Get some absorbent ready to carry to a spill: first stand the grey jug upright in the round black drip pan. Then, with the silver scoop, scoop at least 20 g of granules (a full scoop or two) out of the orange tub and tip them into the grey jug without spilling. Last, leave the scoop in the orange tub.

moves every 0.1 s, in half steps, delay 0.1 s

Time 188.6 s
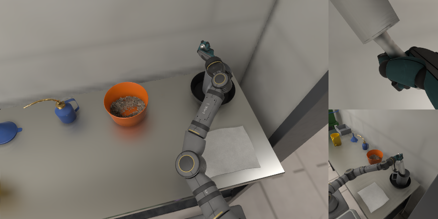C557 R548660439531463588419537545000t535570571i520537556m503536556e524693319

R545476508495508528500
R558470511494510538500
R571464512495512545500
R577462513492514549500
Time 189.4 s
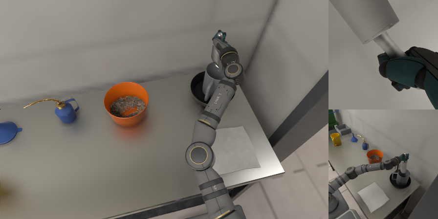C557 R566652442551483585415508552000t535570571i520537556m503536556e532680322

R574464509494514551500
R564474505494514551500e551464504
R544494494494514551500
R526516485492514552500
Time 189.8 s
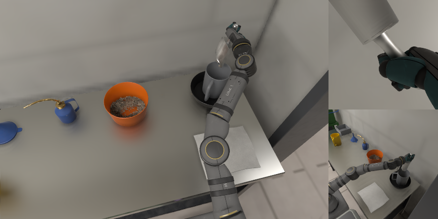C557 R578647444559501581420488559000t535570571i520537556m503536556e541672323

R509534477492514552500
R498542472492514552500
R491548470492514552500
R477550467492514549500
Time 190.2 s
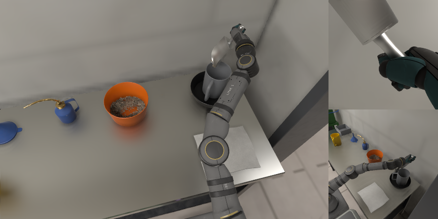C557 R581652441562521576430469565000t535570571i520537556m503536556e538670322

R443548464494510541500e420500468
R405542461495506528500
R375534460499502516500
R359528461500498507500
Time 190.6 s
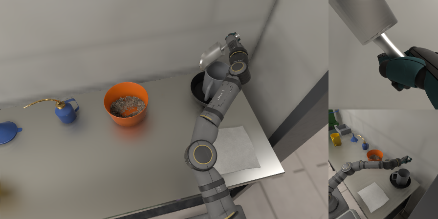C557 R574660436559537572443457570000t535570571i520537556m503536556e526669317

R355524462e407512435
R353524463500496500500
R353522463500496500500
R353522463500494500500
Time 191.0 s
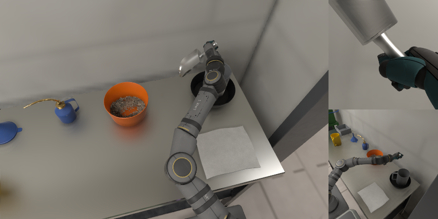C557 R552664430557539572443455569000t535570571i520537556m503536556e511671308

R353522463501494502500
R353522463502494499500e451500432
R353522463e459494434
R353522463502496499500e468486439
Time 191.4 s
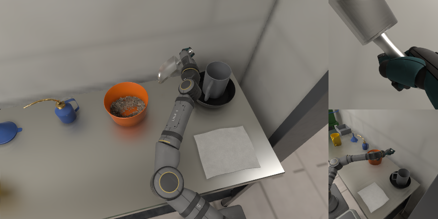C557 R529667424555538574441454567000t535570571i520537556m503536556e501671297

R353522463501496502500e479472444
R356528463501494502500
R368548467503494501500
R386574472504494502500e477536474
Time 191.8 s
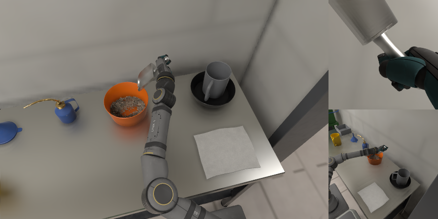C557 R506672419554537576440454565000t535570571i520537556m503536556e497669288

R414602481502494503500e470588482
R440618488502494503500e472618490
R462614494502496503500
R473600497503496505500
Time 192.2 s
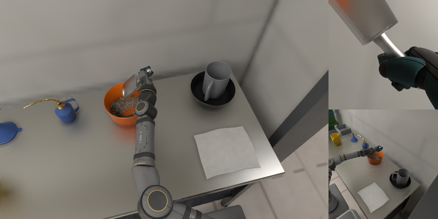C557 R490685415551536578438453563000t535570571i520537556m503536556e493677285

R482586498502498506500e497572499
R484576499500498507500e501550502
R486570497e503536501
R487560499499500506500e504528502
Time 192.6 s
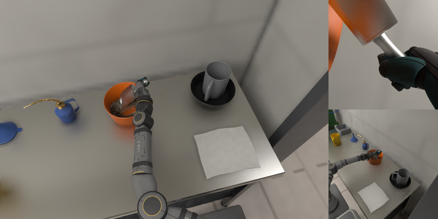C557 R485701415549537579438450561000t535570571i520537556m503536556e492692284

R492542498e502520503
Re501510502
hold
hold
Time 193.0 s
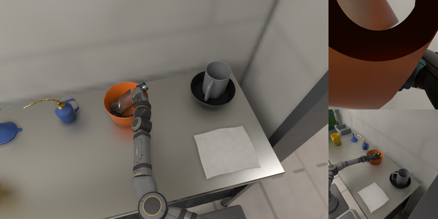C557 R484707415548538579439449561000t535570571i520537556m503536556e493695285

hold
hold
hold
hold
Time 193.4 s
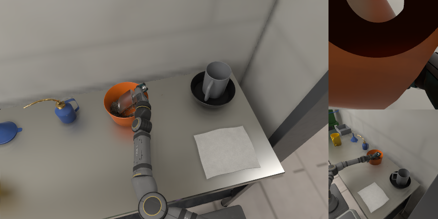C557 R484708414548538579439449561000t535570571i520537556m503536556e493695284

hold
hold
hold
hold
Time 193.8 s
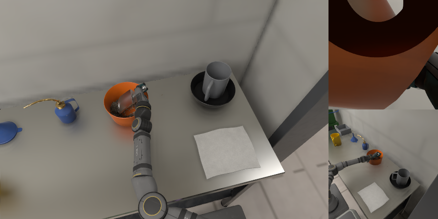C557 R484708414548538579439449561000t535570571i520537556m503536556e493695284

hold
hold
hold
hold
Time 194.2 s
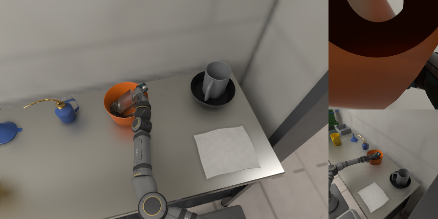C557 R484708414548538579439449561000t535570571i520537556m503536556e493695284

hold
hold
hold
hold
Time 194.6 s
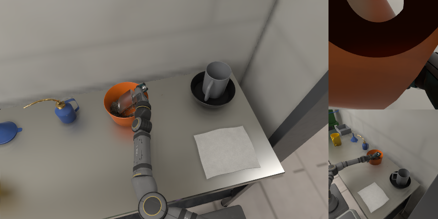C557 R484708414548538579439449561000t535570571i520537556m503536556e493695284

hold
hold
hold
hold
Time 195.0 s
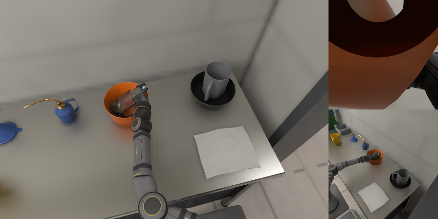C557 R484708414548538579439449561000t535570571i520537556m503536556e493695284

hold
hold
hold
hold
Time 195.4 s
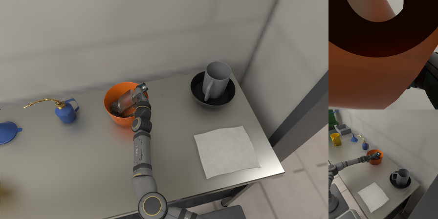C557 R484708414548538579439449561000t535570571i520537556m503536556e493695284

hold
hold
hold
hold
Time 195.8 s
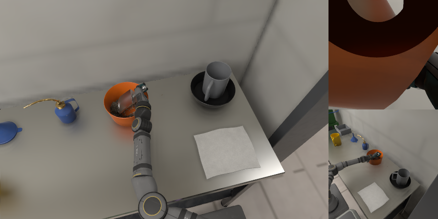C557 R484708414548538579439449561000t535570571i520537556m503536556e493695284

hold
hold
hold
hold
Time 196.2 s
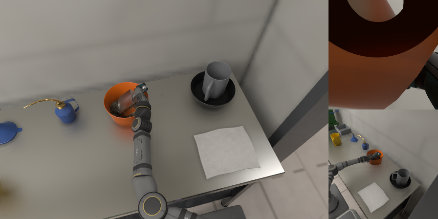C557 R484708414548538579439449561000t535570571i520537556m503536556e493695284

hold
hold
hold
hold
